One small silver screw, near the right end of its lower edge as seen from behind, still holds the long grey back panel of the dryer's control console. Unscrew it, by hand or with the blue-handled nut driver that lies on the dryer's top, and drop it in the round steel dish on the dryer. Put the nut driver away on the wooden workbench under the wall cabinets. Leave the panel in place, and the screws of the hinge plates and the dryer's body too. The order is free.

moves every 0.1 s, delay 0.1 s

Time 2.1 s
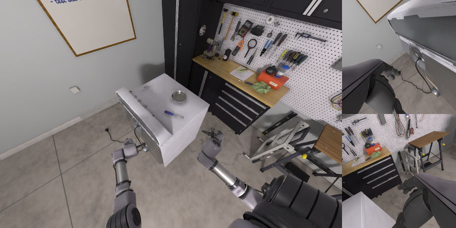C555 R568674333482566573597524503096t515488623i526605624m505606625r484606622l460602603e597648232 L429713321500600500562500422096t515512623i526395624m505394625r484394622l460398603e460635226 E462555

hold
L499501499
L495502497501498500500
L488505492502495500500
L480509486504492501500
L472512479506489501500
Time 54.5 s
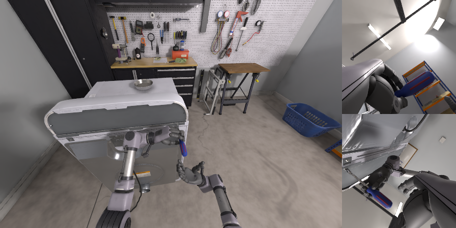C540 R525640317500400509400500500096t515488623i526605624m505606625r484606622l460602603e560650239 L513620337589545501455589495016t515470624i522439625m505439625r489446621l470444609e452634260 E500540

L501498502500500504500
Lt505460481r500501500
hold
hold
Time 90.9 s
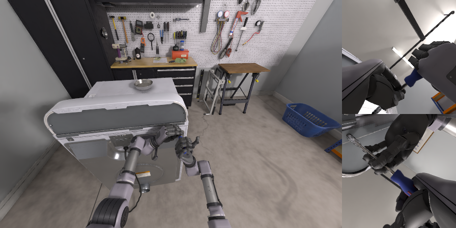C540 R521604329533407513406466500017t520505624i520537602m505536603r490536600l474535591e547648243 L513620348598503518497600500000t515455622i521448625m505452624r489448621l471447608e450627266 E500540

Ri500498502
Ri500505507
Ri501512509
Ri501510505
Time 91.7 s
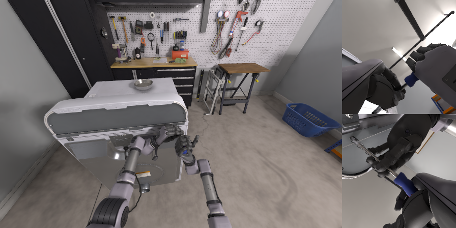C540 R521604331533407513406466501016t520505624i520539605m505532596r490531592l475532588e547647244 L513620348598503518497600500000t515455622i521448625m505452624r489448621l471447608e450627266 E500540

Rm500499492r500496489l501500501
Ri500501501m500501494r500499491l501500501
Rm500501494r500501493l501500500
Rm500502494r500501494l501500499
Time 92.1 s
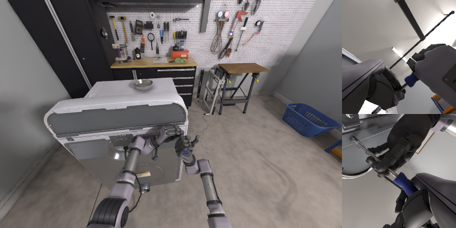C540 R521604331533407513406466501012t520505624i520536603m505528583r490524577l475530586e547647244 L513620348598503518497600500000t515455623i521448625m505452624r489448621l471447608e450627266 E500540

hold
hold
Ri500494491m500503495r500503496l500497493
Rl501496492
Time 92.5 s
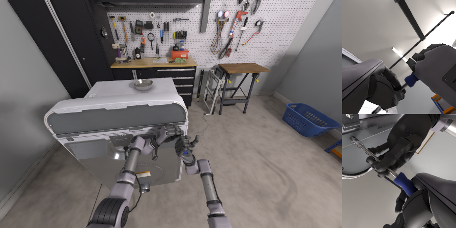C540 R521604331533407513406466501013t520505624i520536603m505530577r490526571l475530585e547647244 L513620348598503518497600500000t515455623i521448625m505452624r489448621l471447608e450627266 E500540

Ri500496494m500503495
Ri500499500m500503496r500501499l501499498
Ri500500501m500503496
Rm500503496
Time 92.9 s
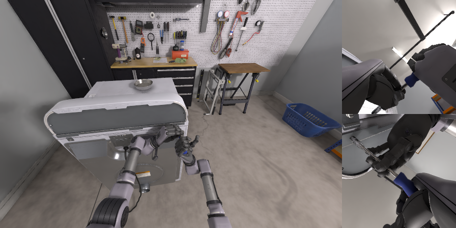C540 R521604331534407513406466501013t520505624i520531596m505534570r490529568l476526578e547647244 L513620348598503518497600500000t515455623i521448625m505452624r489448621l471447608e450627266 E500540

Rm500504496
Li498527485
Rm500504497
Rm500504497
hold
Rm500504496r500501499
Rt500500501i500499494r500503496l500501496
Rt502517501i500498493l500499493
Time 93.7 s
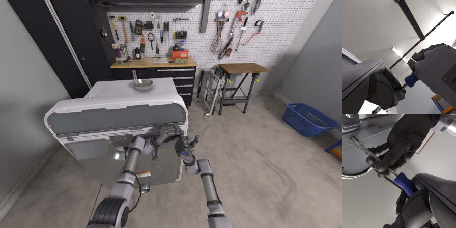C540 R521604331533407513406466501015t520505624i520532597m505537566r490530567l476527578e547647244 L513620348598503518497600500000t515455623i521448625m505452624r489448621l471447608e450627266 E500540

Rt504532500i500498495r500503496
Rt504537496i500499500r500504496l500498497
Rt504539488l500499499
Rt504539481i500498499r500504497l500499500
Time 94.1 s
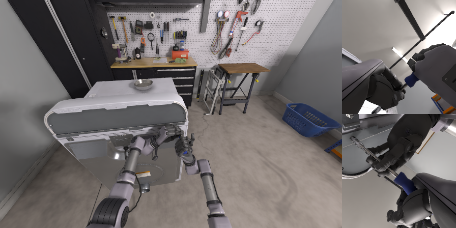C540 R521604331533407513406466501000t523532624i520533593m505537566r489534562l476527573e547647244 L513620348598503518497600500000t515455623i521448625m505452624r489448621l471447608e450627266 E500540

Rt504538479i500496496
Rt504535479i500495495m500504498r500504497
Rt504534478i500494495m500505498
Rt504532478i500494495l500499498
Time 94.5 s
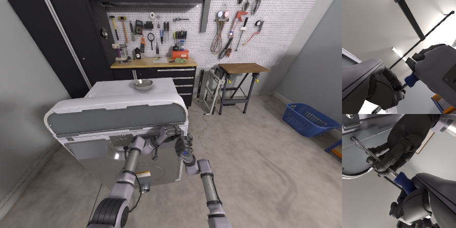C540 R521604331533407514406467501000t525547617i521539592m505538566r489535561l476527574e547647244 L513620348598503518497600500000t515455623i521449625m505452624r489448621l471447608e450627266 E500540

Rt503531478i500493495
Lt507464478
hold
R499499502502499499500
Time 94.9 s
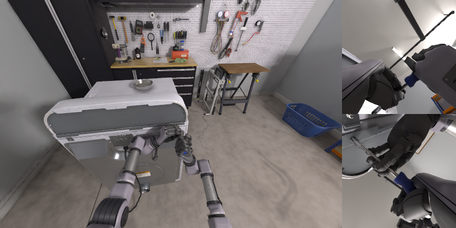C540 R521604331533407514406467501000t526554613i521543591m505538567r489535561l475527574e547647244 L513620348598503518497600500000t515455623i521449625m505452624r489448621l471447608e450627266 E500540

R495498501504494493500
R490497500506489485500 Li498528485
R486497499507486476500
R483498499507487469500 Lt507464477
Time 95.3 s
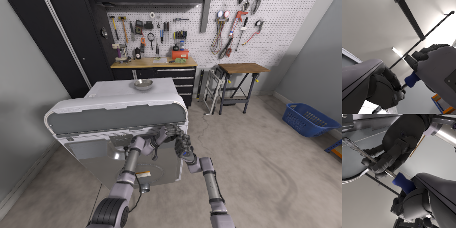C540 R518604331519403512402480491000t526554613i521543591m505538567r489536560l475527574e550646246 L513620348598503518497600500000t515456623i521449625m505452624r489448621l471447608e450627266 E500540

R481501499507491463500 Lt507463477m500509495
R481505499506496461500
R487504501504499473500t503527481m500503494r500505500
R493502502m500502494r499506501
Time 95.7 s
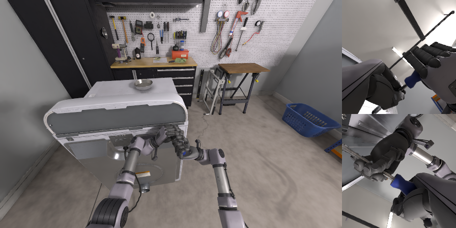C540 R509604329469405504406529483000t526554613i521543591m505538567r489535559l476526573e556645248 L513621348598503518497600500000t514456623i521449625m505453624r489448621l471447608e450627266 E500540

Rt503527482m500503494r499506500l500500498
Rm500503496l500500497
R497501502500498497500t503526482m500504497l500500496
R492504501502498485500m500505499r500504496
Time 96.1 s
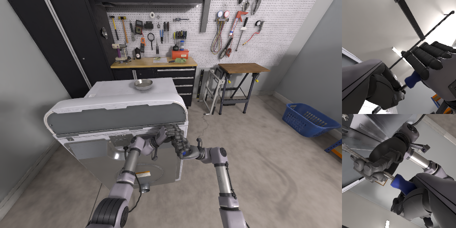C540 R508605329465406504407534483000t526554614i521544591m505536565r489536562l475527571e557645248 L513621348598503518497600500000t514456623i521450625m505453624r489448621l471447608e450627266 E500540

R487508501504498472500
R487511500505499465500m500505498r500501494l500500498
R488512501505499465500m500505499r500502493l500500497
R490509501503499478500m500506501r500502493
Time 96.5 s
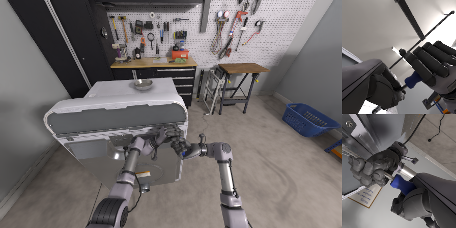C540 R503609328432426499427567485000t526554614i521544591m505536564r489536559l475527568e557643250 L513621348598503518497600499000t514456623i521450625m505453624r489448621l471447608e449627266 E500540

R494504502501498491500m500508504
Rt503529480m500508503r500505498l500500499
Rm500506500r499506502l500500498 Lt508462476
R498503502501499498500
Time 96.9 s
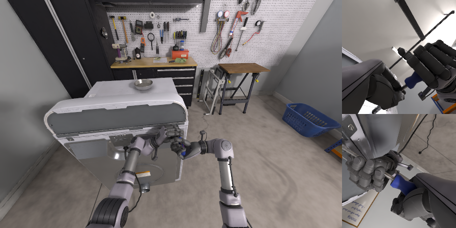C540 R501610328423436498437576486000t526554614i521544591m505541570r489535556l475527566e556642251 L513621348598503518497600499000t514456623i521450625m505453624r489448621l471447608e450627266 E500540

R496507502502499488500
R493512502503498478500r500503502
R493514502504498471500r500506503
R494514502504498471500t503529480r499507504 Li498525486
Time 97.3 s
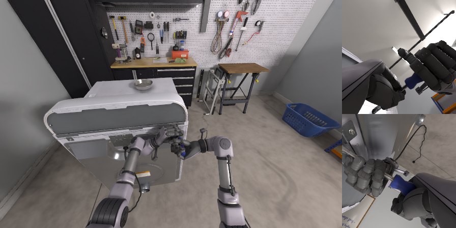C540 R499614328412453497454588489000t526554615i521545591m505543571r489534558l475527565e554641253 L513621348598503519497600499000t514457623i521451625m505453623r489448621l471447608e450627266 E500540

R497509502503498481500m500501496r499507503
R498505502r499506501l500500498
R500503502500499498500r500504498l500500497 Lt507460475i498523487
hold
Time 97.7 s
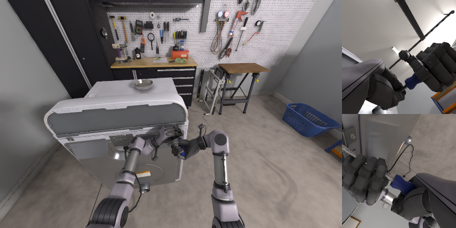C540 R498617328403474495475596491000t526554616i521545591m505543571r489537563l475527564e548638256 L513621348598503519497600499000t514457623i521451625m505453623r489448622l471447608e450627266 E500540

hold
Rt501515492i499491499m500499506r500499507l500500507
Rt497480507m500503510r500501510l500503511
Rt496472508m500503510r500502511l499504511
